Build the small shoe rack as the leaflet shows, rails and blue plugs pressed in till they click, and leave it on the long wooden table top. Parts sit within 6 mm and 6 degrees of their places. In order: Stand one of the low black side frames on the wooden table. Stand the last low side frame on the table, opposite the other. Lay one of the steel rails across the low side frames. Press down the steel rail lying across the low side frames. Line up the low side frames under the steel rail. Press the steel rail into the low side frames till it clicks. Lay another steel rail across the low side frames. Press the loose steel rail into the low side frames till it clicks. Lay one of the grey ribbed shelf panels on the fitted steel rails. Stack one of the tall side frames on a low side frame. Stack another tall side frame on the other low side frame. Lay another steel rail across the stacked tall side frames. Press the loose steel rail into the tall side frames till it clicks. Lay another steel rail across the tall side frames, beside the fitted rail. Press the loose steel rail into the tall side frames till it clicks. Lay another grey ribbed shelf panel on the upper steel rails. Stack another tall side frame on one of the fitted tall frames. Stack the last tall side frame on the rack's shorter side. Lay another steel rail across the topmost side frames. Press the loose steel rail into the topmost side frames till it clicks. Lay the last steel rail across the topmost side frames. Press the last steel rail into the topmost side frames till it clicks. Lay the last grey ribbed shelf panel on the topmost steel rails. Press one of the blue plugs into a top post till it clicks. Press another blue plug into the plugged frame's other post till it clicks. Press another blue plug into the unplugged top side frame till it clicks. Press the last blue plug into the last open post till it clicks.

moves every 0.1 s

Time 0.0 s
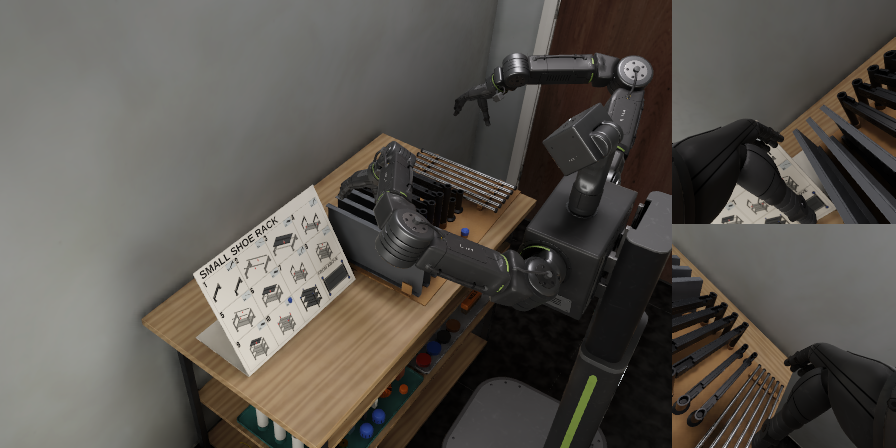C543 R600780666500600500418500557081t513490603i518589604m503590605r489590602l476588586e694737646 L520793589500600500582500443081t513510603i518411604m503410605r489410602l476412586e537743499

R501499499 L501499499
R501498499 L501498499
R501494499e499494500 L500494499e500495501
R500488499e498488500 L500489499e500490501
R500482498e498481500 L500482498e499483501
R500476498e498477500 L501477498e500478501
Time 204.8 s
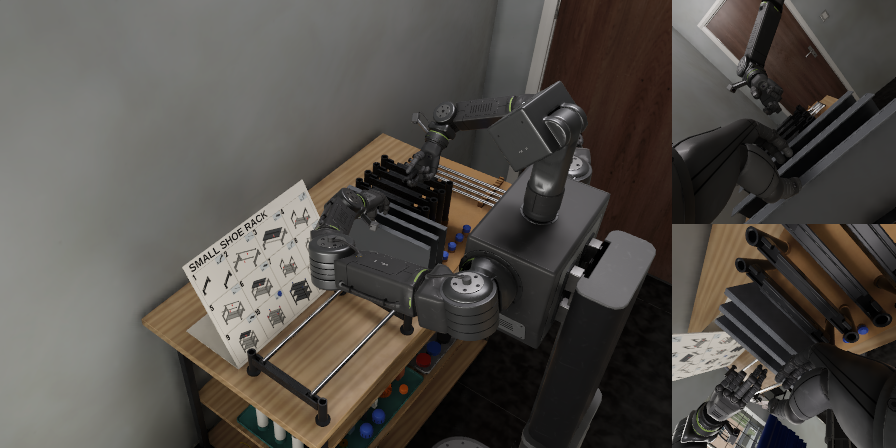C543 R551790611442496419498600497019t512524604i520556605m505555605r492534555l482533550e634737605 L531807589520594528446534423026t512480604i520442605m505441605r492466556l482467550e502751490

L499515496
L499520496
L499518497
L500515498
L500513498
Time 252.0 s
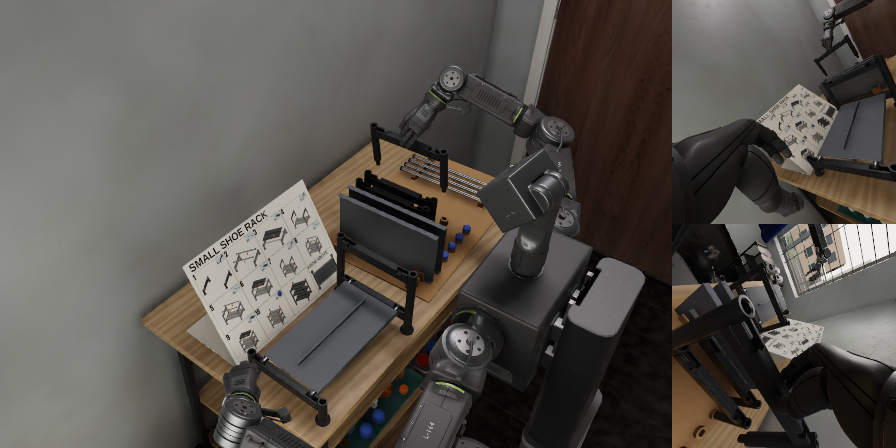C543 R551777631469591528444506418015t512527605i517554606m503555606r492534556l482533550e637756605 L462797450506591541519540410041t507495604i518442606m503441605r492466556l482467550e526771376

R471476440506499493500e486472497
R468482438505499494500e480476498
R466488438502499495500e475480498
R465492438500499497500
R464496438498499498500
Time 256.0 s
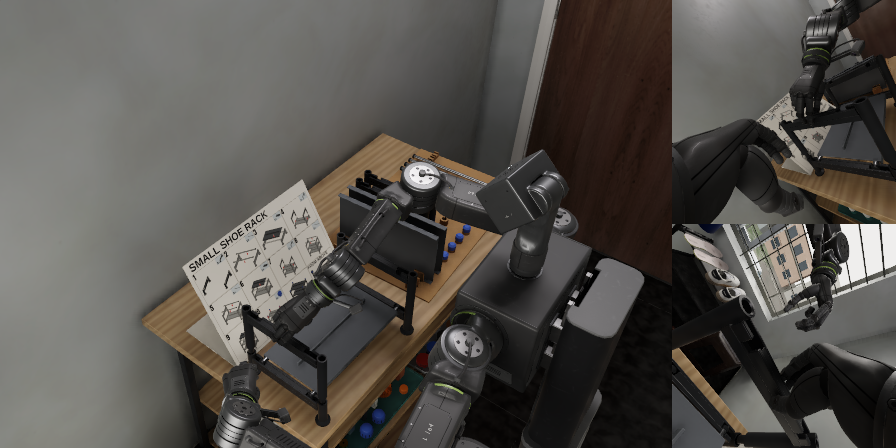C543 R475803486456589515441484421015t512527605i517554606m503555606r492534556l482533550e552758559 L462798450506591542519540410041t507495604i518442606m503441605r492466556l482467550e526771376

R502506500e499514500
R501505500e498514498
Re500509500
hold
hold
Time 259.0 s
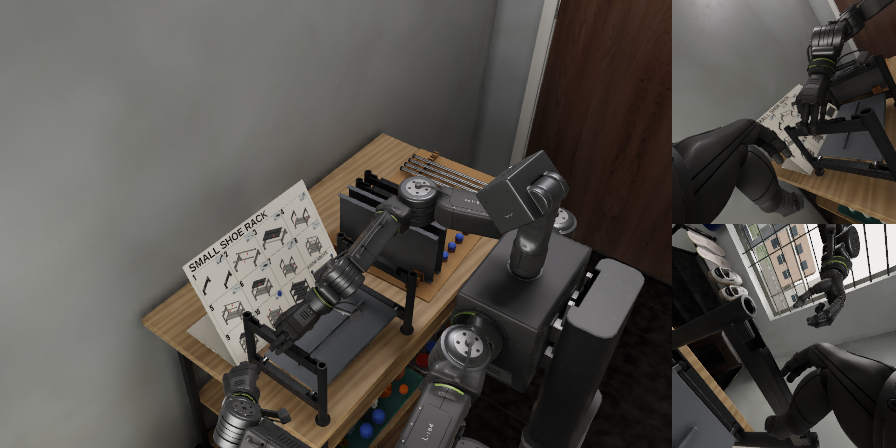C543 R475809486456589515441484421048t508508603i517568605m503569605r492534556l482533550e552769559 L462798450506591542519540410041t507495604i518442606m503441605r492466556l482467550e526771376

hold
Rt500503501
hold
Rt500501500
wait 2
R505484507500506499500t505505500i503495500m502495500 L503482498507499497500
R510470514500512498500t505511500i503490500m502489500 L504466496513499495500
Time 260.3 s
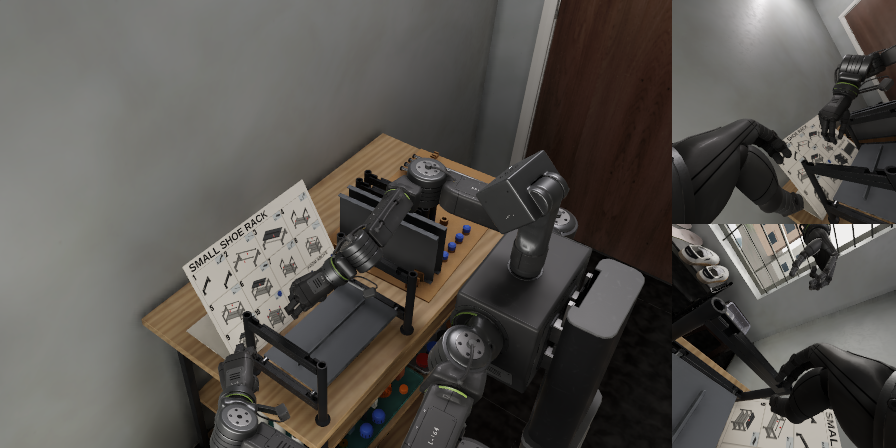C543 R485796501465591523421485440013t514529602i519555604m505555604r492534555l482533549e557762570 L464778448514575564526560424041t507495604i518442606m503441605r492466556l482467550e529772375

R536491560498524496500t500501500i500499500m500499500r500500501e529474536 L503489500505500498500e498504501
R537495560497524496500t502521492i499490497m499490496r500501498l500500499e534462534
R537499560497524496500t500503499i500498499m500498499r500501500l500500501e538454530
R537501560497524496500t501508498i499495499m500495499r500500498l501500499e541455527
R537502561497525496500t499487505i501505502m501505503r500500501l501500501e542460523
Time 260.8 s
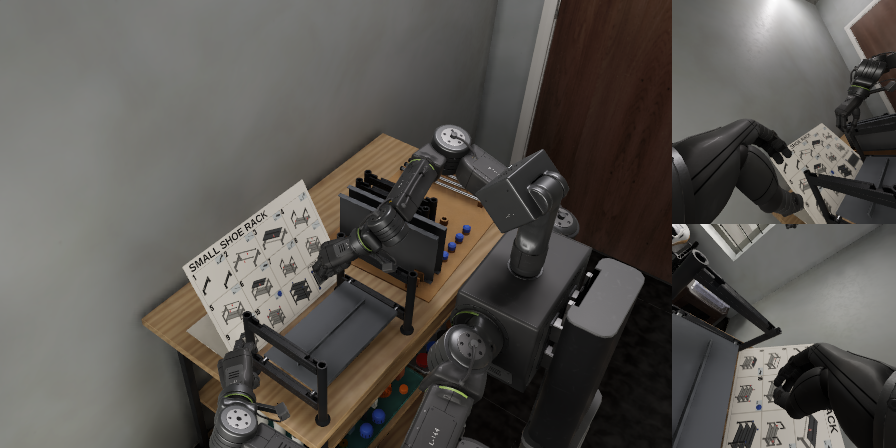C543 R500794526478593528405487471002t513535601i519550604m505550603r492534555l482533549e572748585 L464775448515572567528562427041t507495604i518442606m503441605r492466556l482467550e529773375

R537503562497525497500t499490503e543470522
R538505562496525497500l500500501e544477521
R538506561496524497500e545483520
R537507561496524498500i500501500e545485518
R537508561496524498500e546489516
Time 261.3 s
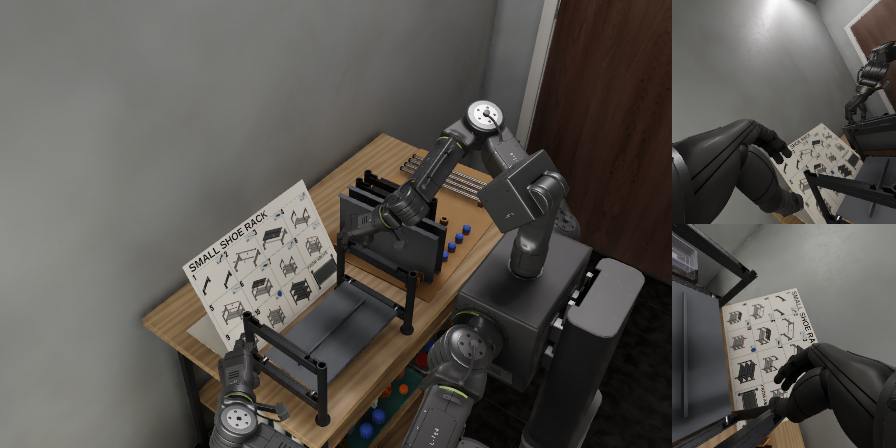C543 R516796552492596528401489506015t512525604i520553605m506553605r492534555l482533550e591738594 L464775448515572567528562427041t507495604i518442606m503441605r492466556l482467550e529773375

R537509561496524498500e546497516
R538509561496525498500e547505517
R538509561496525499500e547512517
R538509561496524499500e548515515
R538510561496524500500e548517512
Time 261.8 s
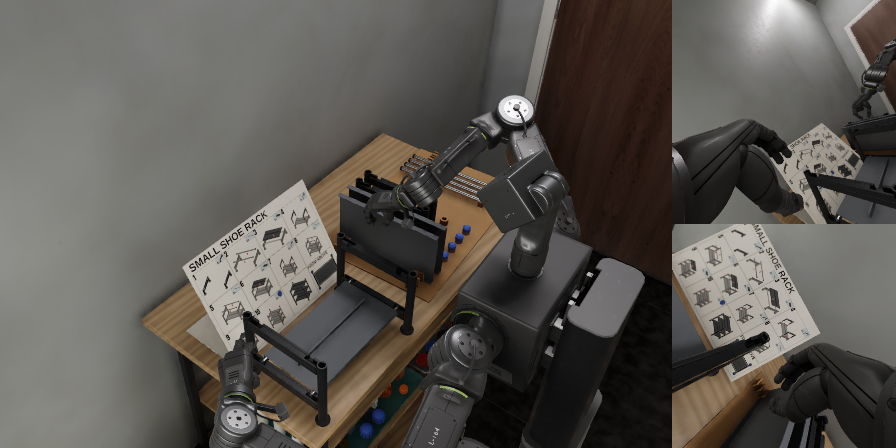C543 R531800577502597523409492541016t512525604i520554605m506553605r492534555l482533550e612740601 L464775448515572567528562427041t507495604i518442606m503441605r492466556l482467550e529773375

R538510561496524500500e548519509
R538510561496524500500e546520506
R538510562496524500500e545521504
R538509562496524501500e541520501 L501499500
R538510562496525501500e537518499
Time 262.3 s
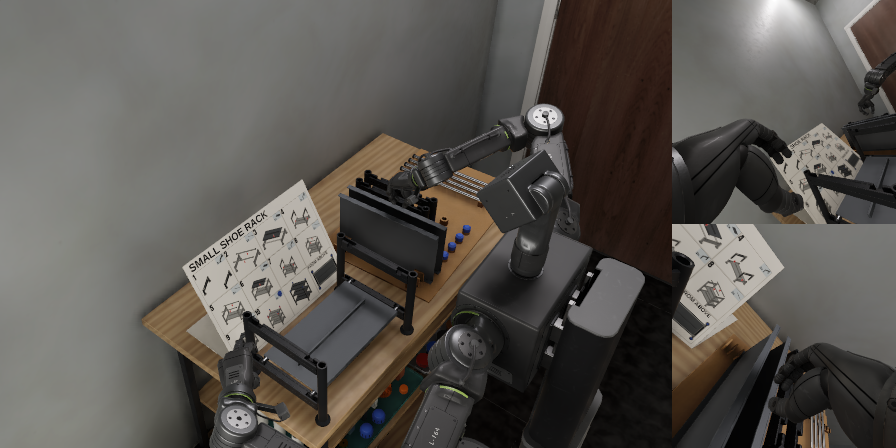C543 R547804602507599514428495570016t512525604i520554605m506553605r492534555l482533550e632748604 L464775448515572567528562427041t507495604i518442606m503441605r492466556l482467550e528773375

R538510562497525502500
R538510562497525502500
R539510561497524502500
R539511561497524502500
R539511561497524502500
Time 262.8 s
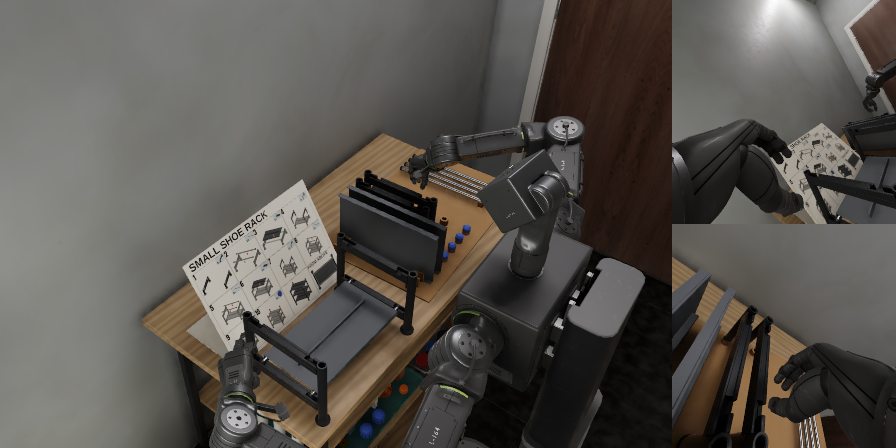C543 R562808628508600506457498590016t512525604i520554605m506553605r492534555l482533550e645756602 L464775448515572567528562427041t507495604i518442606m503441605r492466556l482467550e528773375

R539512561498524503500
R538513561498524503500
R539515560498524503500
R538516560498524503500
R538517559499524503500e494501502
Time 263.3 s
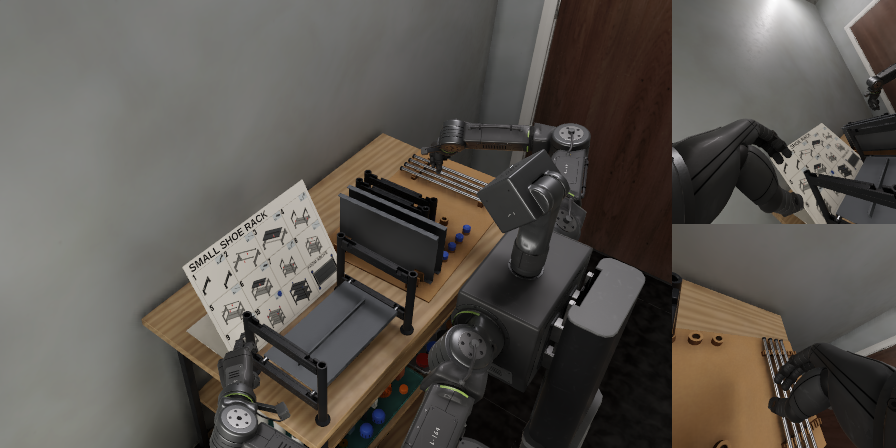C543 R578814653504600499490502600016t512525604i520554605m506553605r492534555l482533550e649760602 L464775448515572567528562427041t507495604i518442606m503441605r492466556l482467550e528773375

R538518559499524504500e488498504
R538520558500524504500e483500506
R537523558500524504500e478506507
R536528556500524504500
R535532553500524504500
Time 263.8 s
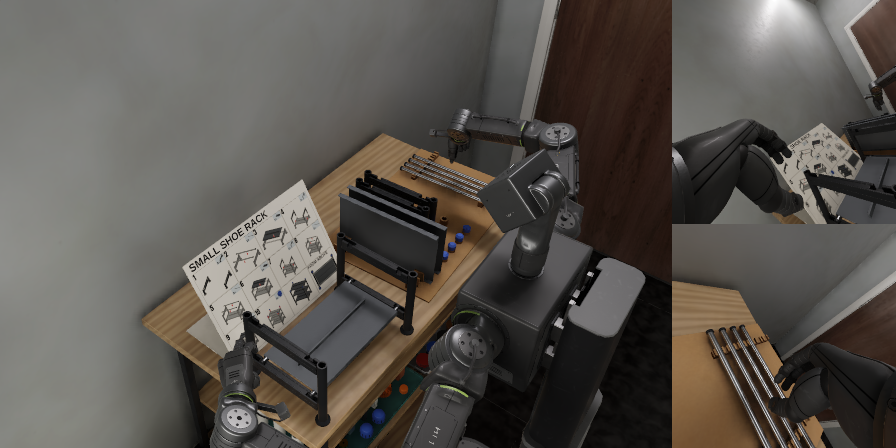C543 R593823677497600496525505597016t512525604i520554605m506553605r492534555l482533550e642761604 L464775448515572567528562427041t507495604i518442606m503441605r492466556l482467550e528773375

R530536546501523504500
R525538538501521503500
R518539527502518503500
R513536518502515502500
R507525509502510501500
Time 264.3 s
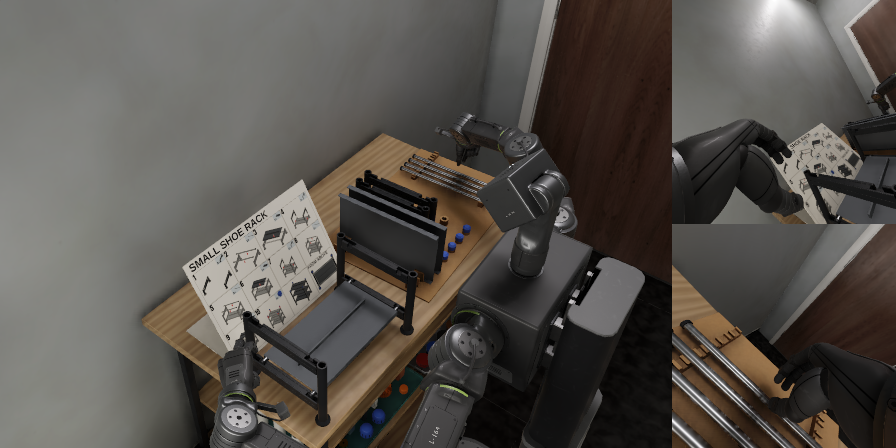C543 R602839692491600497551508585016t512525604i520554605m506553605r492534555l482533550e624772606 L464775449515572567528562427041t507495604i518442606m503441605r492466556l482467550e528773375

R504513504
R501504500501502500500
hold
hold
hold
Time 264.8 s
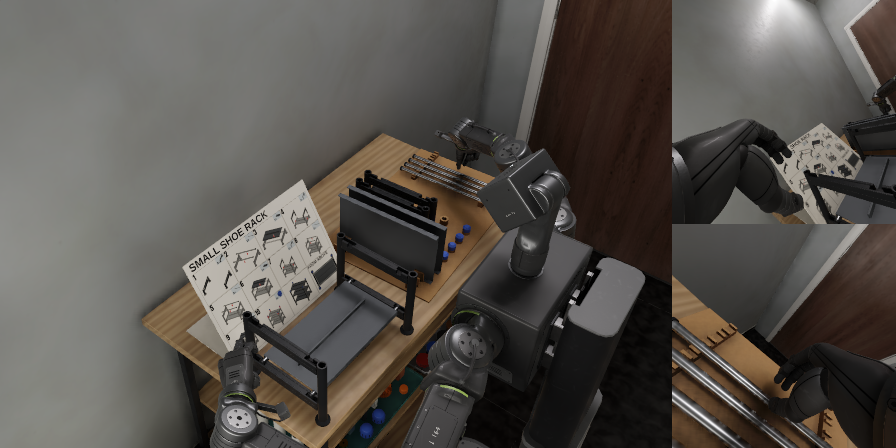C543 R603843693490600498555507583016t512525604i520554605m506553605r492534555l482533550e619776606 L464775448515572567528562427041t507495604i518442606m503441605r492466556l482467550e529773375

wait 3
R500499499
hold
hold
R501506498
R502512498
R502515498
R501514498
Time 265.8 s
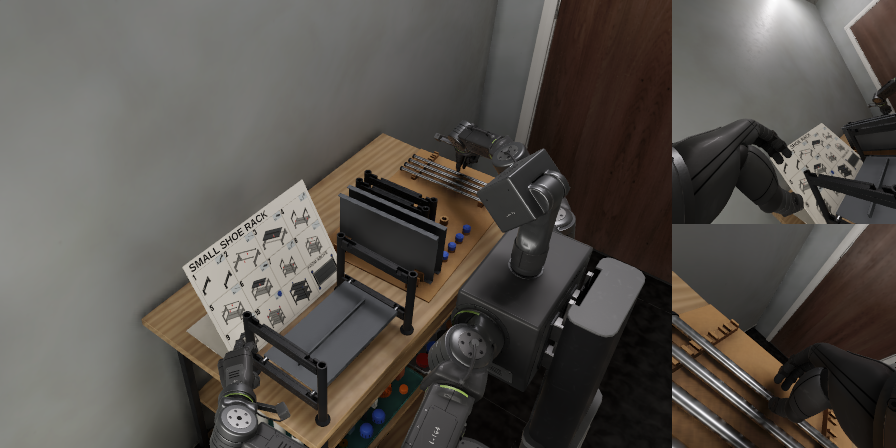C543 R603846693490600498555507583016t512525604i520554605m506553605r492534555l482533550e618778605 L464775448515572567528562427041t507495604i518442606m503441605r492466556l482467550e528773375

R502512499
R501511499
R501510499
R501508499
hold
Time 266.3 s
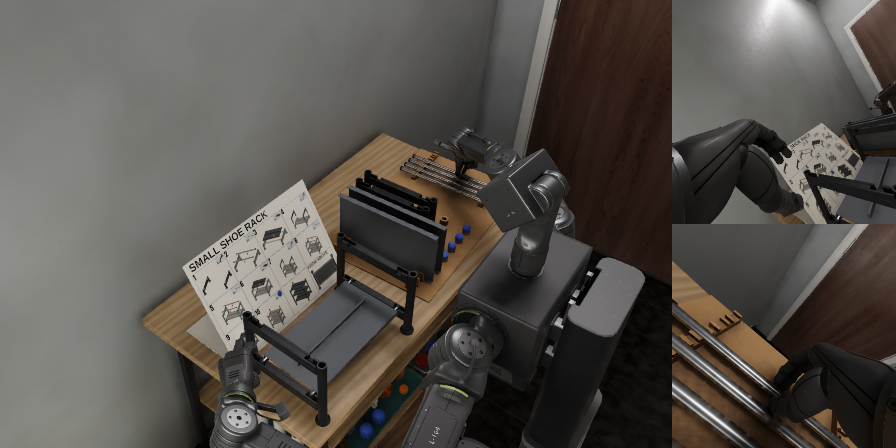C543 R603851693490600498555507583016t512525604i520554605m506553605r492534555l482533550e614783604 L464775448515572567528562427041t507495604i518442606m503441605r492466556l482467550e528773375

R501502499
hold
hold
hold
Rt501506500i498496500m498497500
Rt501508500
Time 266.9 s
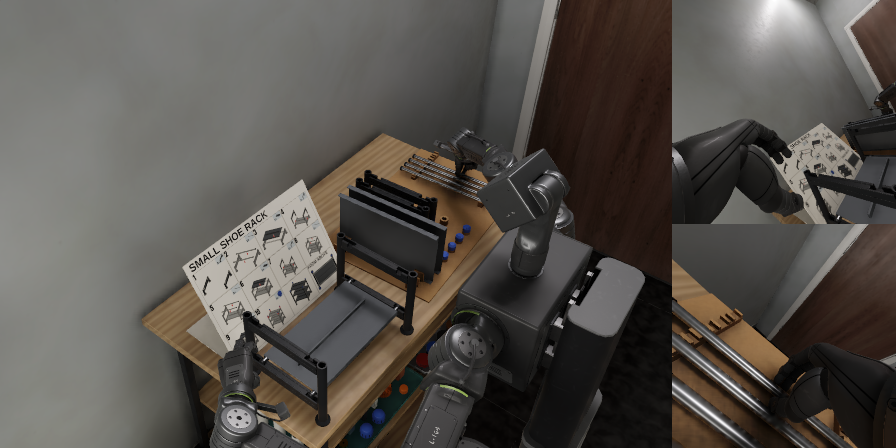C543 R603851693490600498555507583015t513526604i520553605m505553605r492534555l482533550e613784604 L464775448515572567528562427041t507495604i518442606m503441605r492466556l482467550e529773375

Rm498497500
Rt500507500
Rt500510499i499497500
Rt500513497i498496499m500497499
Rt501515496i498495499m500496499
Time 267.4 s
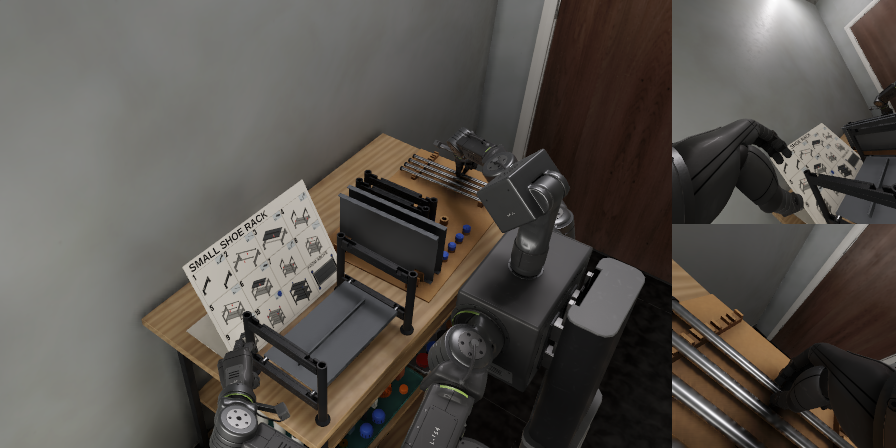C543 R603851693490600498555507583008t512531606i517551606m503551606r492534555l482533550e613784604 L464775448515572567528562427041t507495604i518442606m503441605r492466556l482467550e529773375

Rt501516493i499494498m500495498
Rt500514494i500493497m500494497
Rt500511495i501491497m500493497
hold
hold
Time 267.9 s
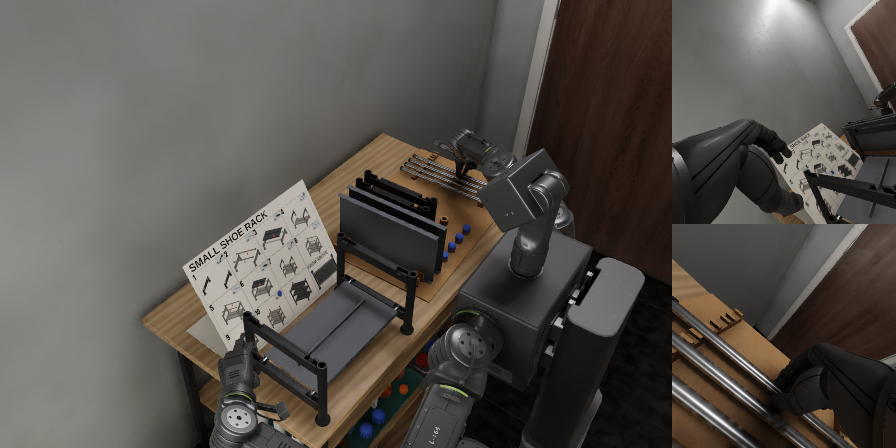C543 R603851693490600498555507583007t512530605i518550605m503550605r492534555l482533550e613784604 L464775448515572567528562427041t507495604i518442606m503441605r492466556l482467550e528773375

hold
hold
R500495499
R500490499
R501484499
R502479499
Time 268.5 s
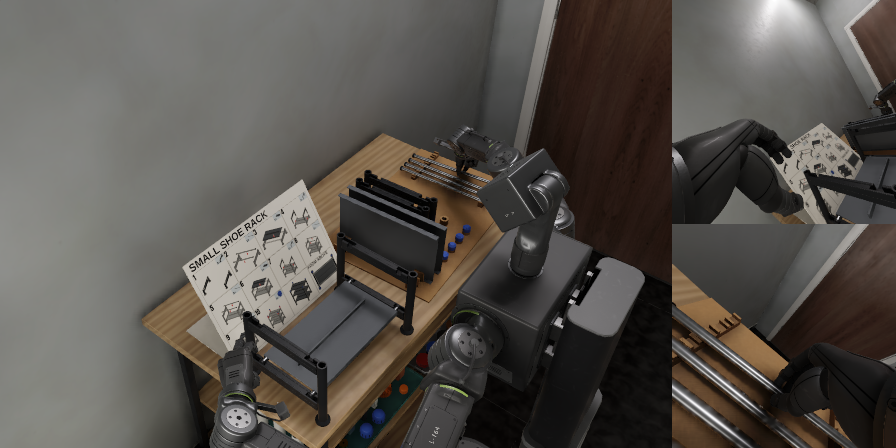C543 R603848693491600498555507583007t512530605i518550605m503550605r492534555l482533550e616781605 L464775448515572567528562427041t507495604i518442606m503441605r492466556l482467550e528773375

R501472499
R501468499
R501475499
R501486498
hold
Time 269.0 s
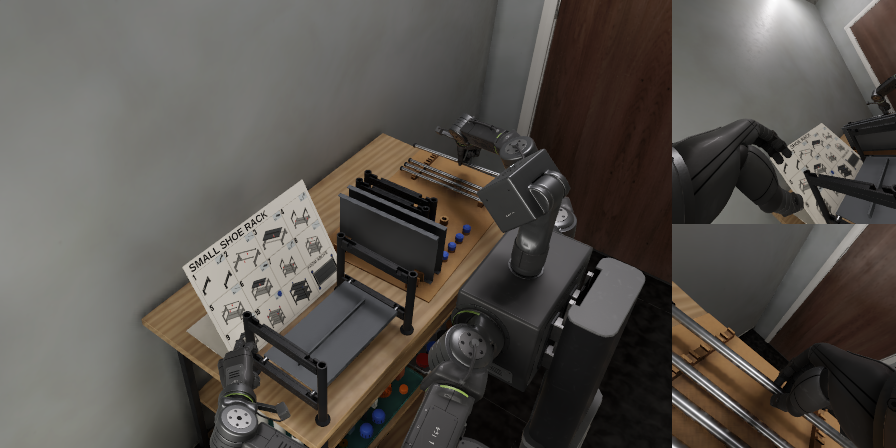C543 R603839693490600498555507583007t512530605i518550605m503550605r492534555l482533550e622773606 L464775448515572567528562427041t507495604i518442606m503441605r492466556l482467550e528773375

hold
hold
R497482494500496501500e515483501
R492465487500492501500e530471500
R484454475500488501500e542466497
R478454465500487501500e543473494
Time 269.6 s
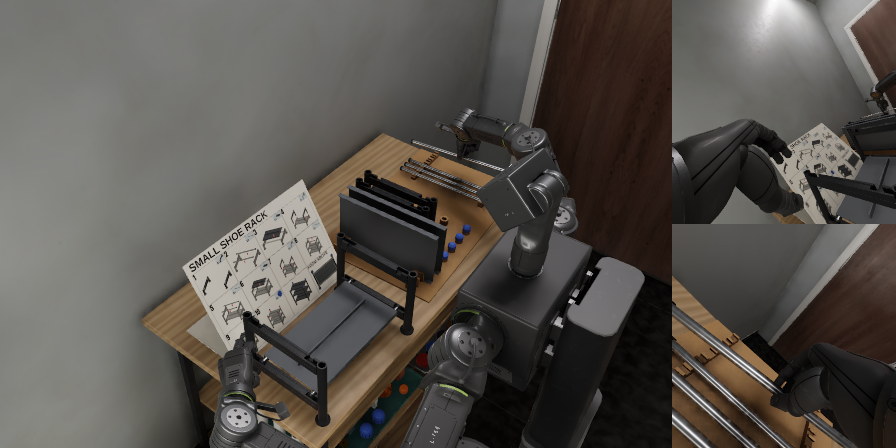C543 R601830690490599498549507587007t512530605i518549605m503550605r492534555l482533550e631765606 L464775449515572567528562427041t507495604i518442606m503441605r492466556l482467550e529773375

R471459457500486502500e540481492
R466464452500485502500e533487492
R463469448500484503500
R461473445500484503500
R461476444499483504500
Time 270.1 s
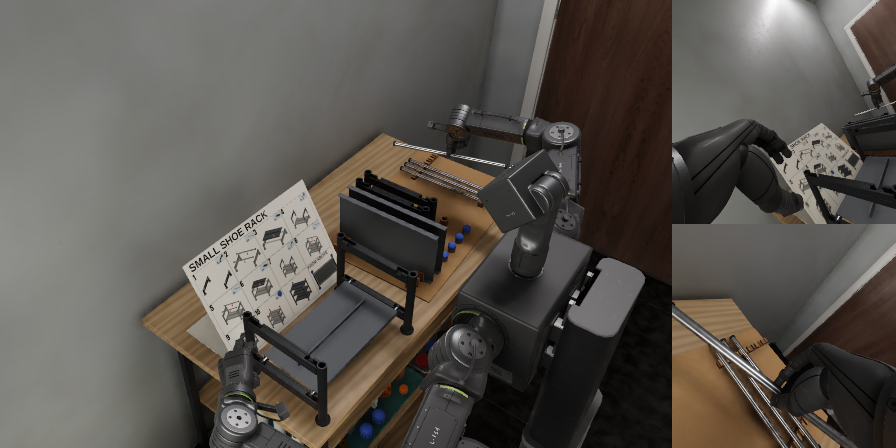C543 R586815670488599497529506595007t512530605i518549605m503550605r492534555l482533550e645760603 L464775448515572567528562427041t507495604i518442606m503441605r492466556l482467550e528773375

R461478443499483504500
R461480443499483505500
R460482443499483505500
R460484443498483504500e495493501
R460485443498484503500e488490503
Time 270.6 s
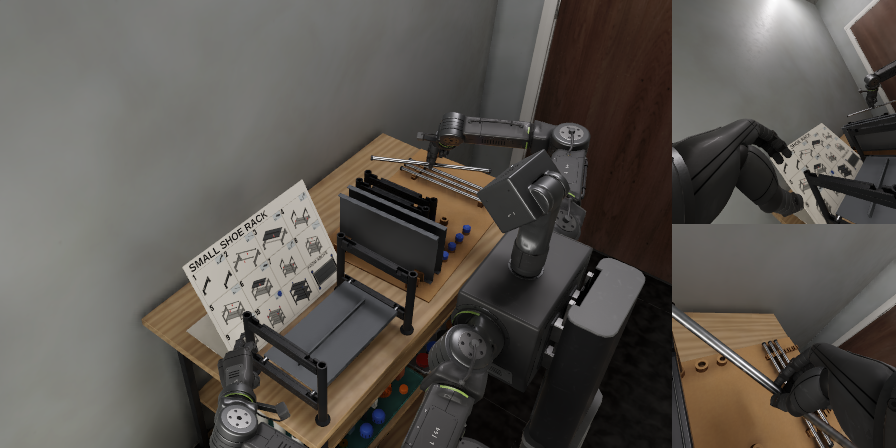C543 R569807646483598493505508600007t512530605i518549605m503550605r492534555l482533550e648759602 L464775448515572567528562427041t507495604i518442606m503441605r492466556l482467550e528773375

R460486442498485501500e483487504
R459487441498486500500e476485505
R459488441499486498500e469481505
R458489441499487497500e462475504
R458489441499488496500e456468501
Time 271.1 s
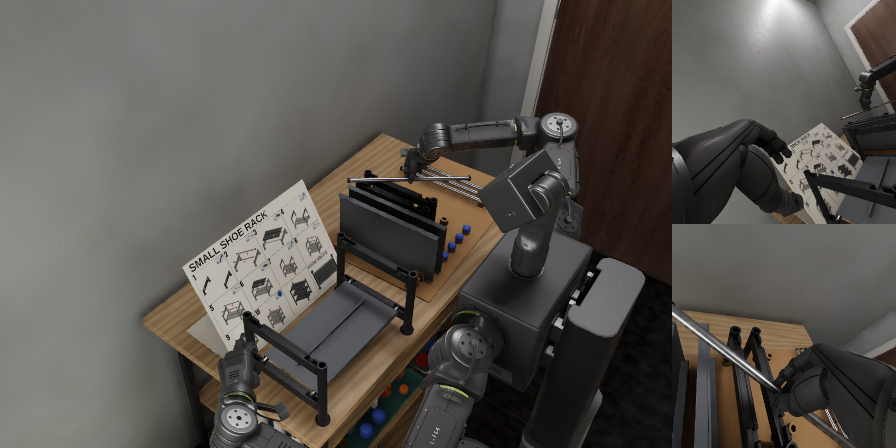C543 R552802622486598489485509598007t512530605i518549605m503550605r492534555l482533550e638752604 L464775448515572567528562427041t507495604i518442606m503441605r492466556l482467550e528773375

R458489442500488497500e452463497
R459489442500488497500e449458491
R460489442500488497500e449462488
R460489442500487498500e446465483
R460489442500487498500e448469480
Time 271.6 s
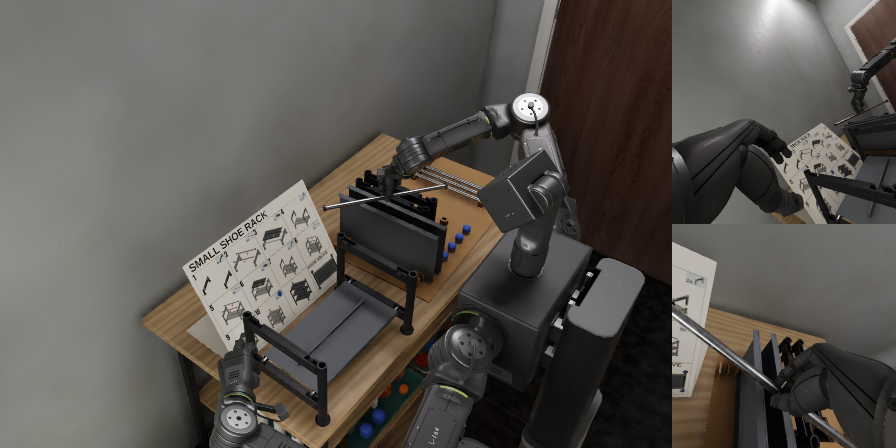C543 R534798598493599488469509594007t512530605i518549605m503550605r492534555l482533550e617737600 L464775448515572567528562427041t507495604i518442606m503441605r492466556l482467550e528773375

R460490442500487499500e448474478
R460490442500487499500e449481477
R459491442500486500500e450488477
R459492442500486500500e451492476
R459493442499486500500e453489470
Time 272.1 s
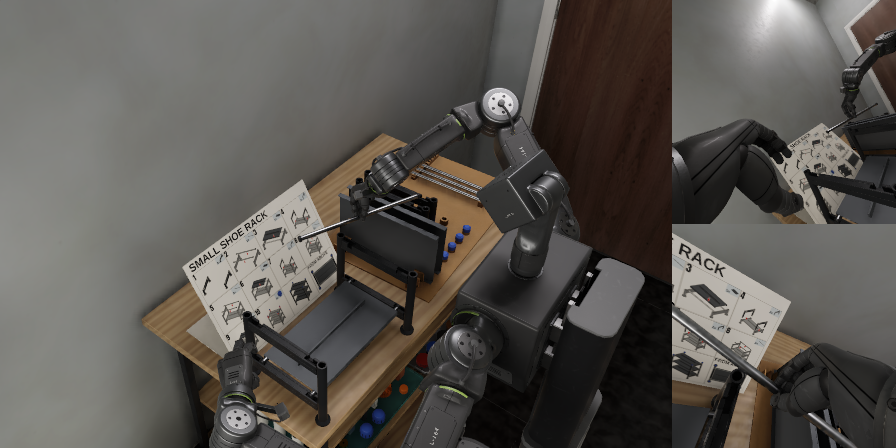C543 R516794573498599488451509587007t512530605i518549605m503550605r492534555l482533550e595728591 L464775448515572567528562427041t507495604i518442606m503441605r492466556l482467550e528773375

R460494442499486500500e454487464
R460496442499486501500e456491463
R460497442499486501500
R459500442499485501500
R460503444499486501500
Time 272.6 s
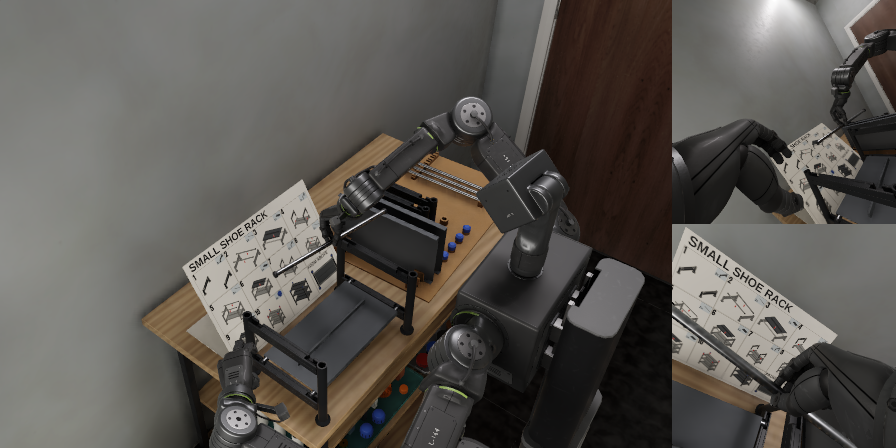C543 R498793549501599487435510575007t512530605i518549605m503550605r492534555l482533550e576726576 L464775448515572567528562427041t507495604i518442606m503441605r492466556l482467550e529773375

R464509449499487501500
R470513456499489501500
R479517468499491501500
R487519480499493501500
R494514491
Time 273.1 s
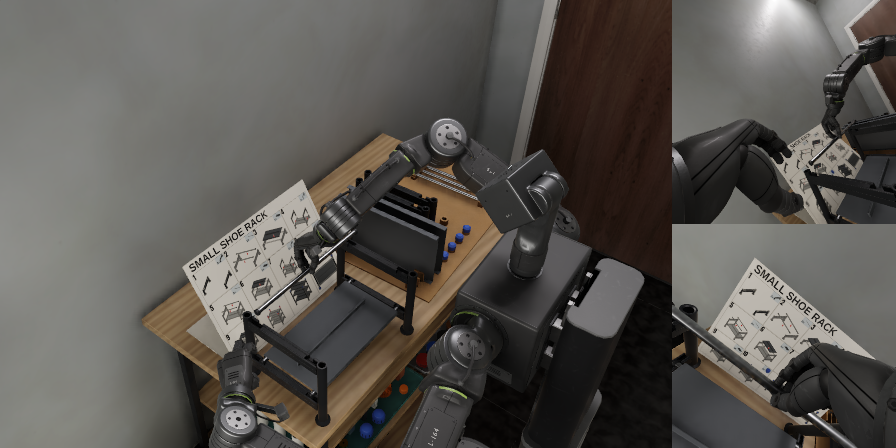C543 R486799532503599487424511564007t512530605i518549605m503550605r492534555l482533550e563733566 L464775448515572567528562427041t507495604i518442606m503441605r492466556l482467550e529773375

R498508497500497501500
R500502499500499501500
hold
R502499500
hold
R502501501
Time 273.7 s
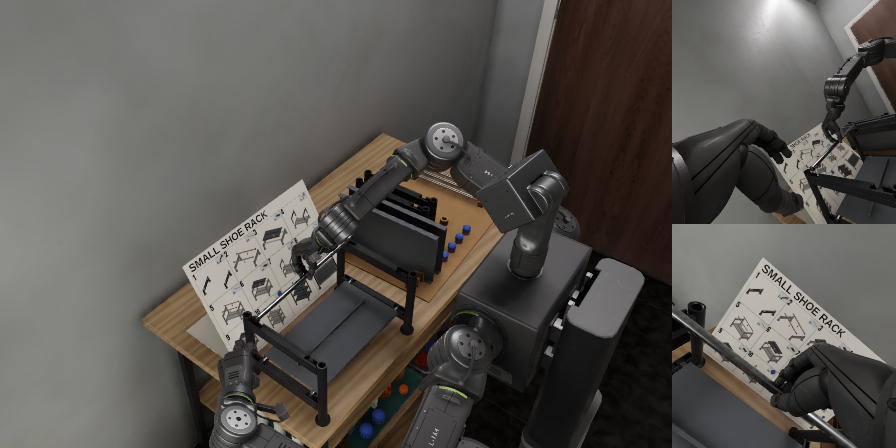C543 R485801531503599487422511562007t512530605i518549605m503550605r492534555l482533550e562734566 L464775448515572567528562427041t507495604i518442606m503441605r492466556l482467550e529773375

R503505502
R503509502499501501500
R503510501
R502509500
R502507500500500500500
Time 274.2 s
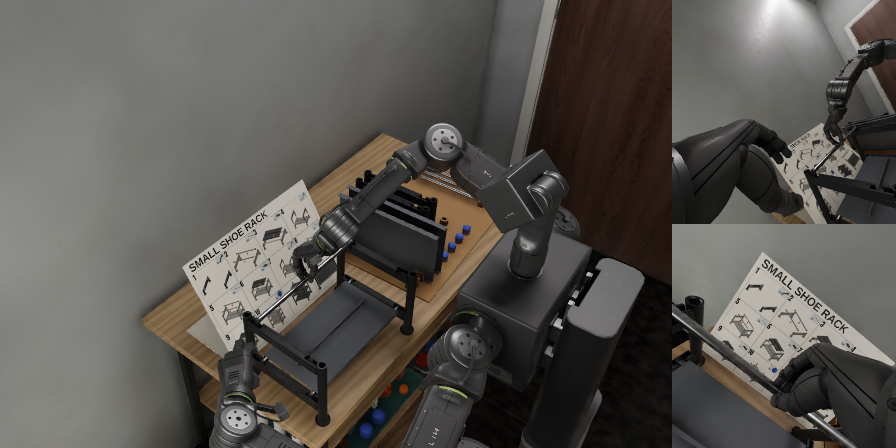C543 R485804531502599486423510563007t512530605i518549605m503550605r492534555l482533550e562736566 L464775448515572567528562427041t507495604i518442606m503441605r492466556l482467550e529773375

R502506500
R502506501
R501505501
R501505501
R501503500
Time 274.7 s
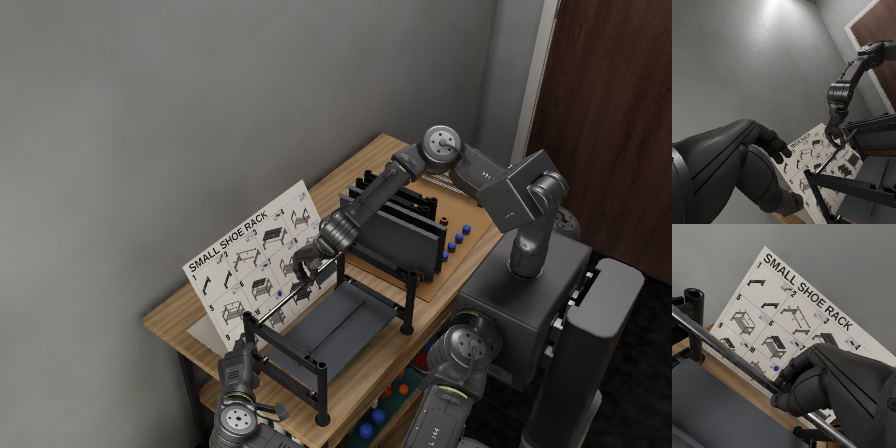C543 R485807531502599486423511562007t512530605i518549605m503550605r492534555l482533550e561737566 L464775448515572567528562427041t507495604i518442606m503441605r492466556l482467550e529773375

R502502500
hold
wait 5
R502499501
hold
hold
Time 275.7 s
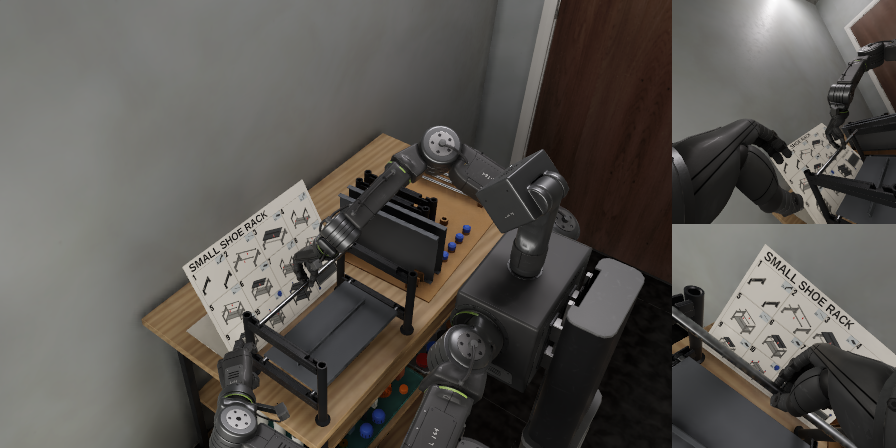C543 R486808531502599486423511562007t512530605i518549605m503550605r492534555l482533550e561737567 L464775448515572567528562427041t507495604i518442606m503441605r492466556l482467550e529773375

hold
R502499500t498493500i500507500m500507500
Rt496480498i500509500m500510499
Rt498481497i499509499m500509498
Rt498486498i500510500m500510500
Rt500498500i500505500m500505501
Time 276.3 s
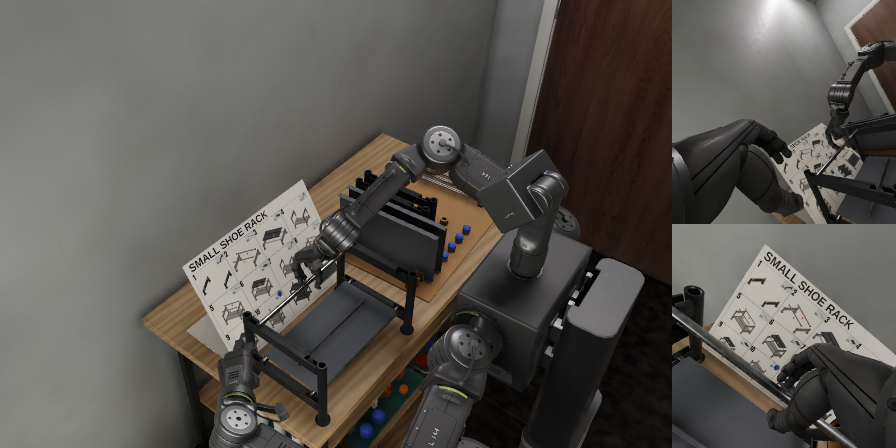C543 R486808531502599486423511562035t509512603i517559605m503560604r492534555l482533550e561737567 L464775448515572567528562427041t507495604i518442606m503441605r492466556l482467550e529773375

Rt500504501m501502501
Rt500506501i500499500
hold
Rt500503500m500499500
hold
hold
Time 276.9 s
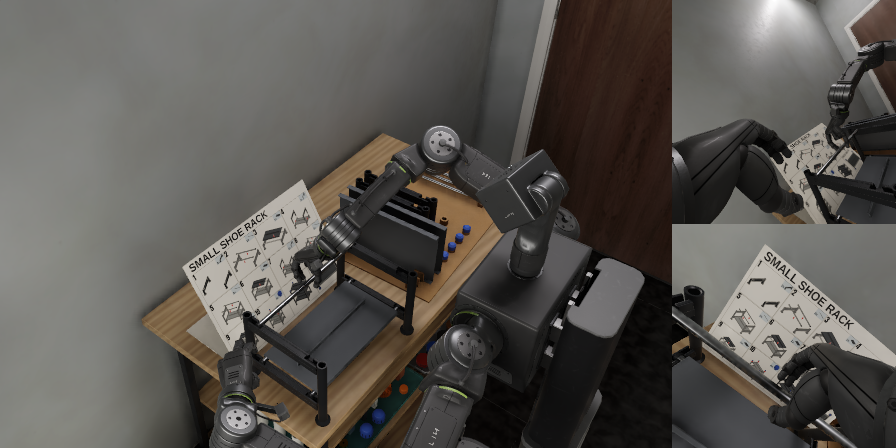C543 R486808531502599486423511562031t509517604i518561605m503561605r492534555l482533550e561737567 L464775448515572567528562427041t507495604i518442606m503441605r492466556l482467550e529773375

R505485505500503500500e505490500 L506504520495495501500t506492501i502506500m502504500
R510471512500506500500e512482504 L510509540489490502500
R518463522500509501500e520476511 L515513557484486503500i501506500m502504500
R525466532500510501500e526478518 L516514561483485503500t502494500i500506499m501505500
R532473542500512500500e532481525 L516515562483485502500t500494500i500506500
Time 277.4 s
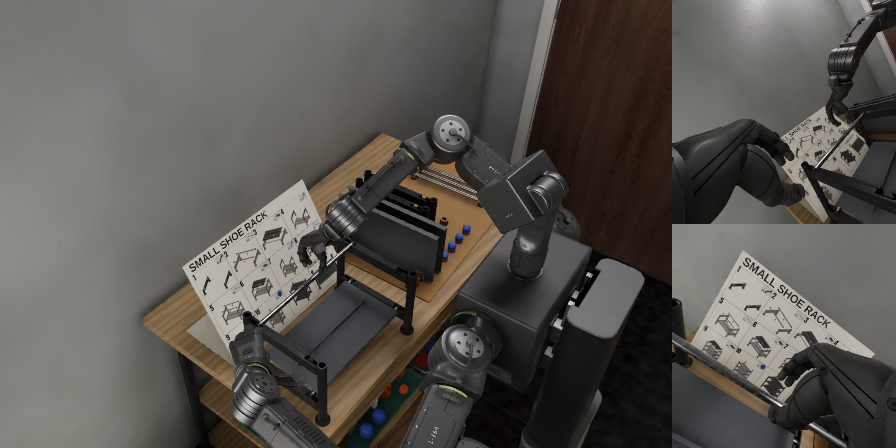C543 R490798537500599486428510569031t509518604i518561605m503561605r492534555l482533550e567730570 L467780463506582557536551422027t513487605i520448606m505445605r492466556l482467550e528770375

R536480550500513500500e537485530 L515515562483485501500t500494500i500506500m500505500
R540487555500514500500e541489533 L515515562483485500500t500494500i500505500m500505500
R542491557500514500500e544492533 L515514562484485500500t500494500i500506500m500505500
R543495558500514500500e545496531 L514514562484485499500t500494500m500505500
R543498558500513499500e545500529 L513513562484484499500t500494500m500505500
